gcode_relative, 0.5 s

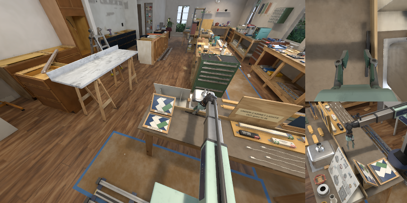R 862 7 913, 11 35 -93, 99 -5 10, 44. Base. Camera 35 196 1685, 71 23 -66, 31 -95 0

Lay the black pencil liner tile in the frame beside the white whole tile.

G91 G1 X37.4 Y-101.9 Z-8.2 A-8.7 B4.1 C-2.3 S44.4
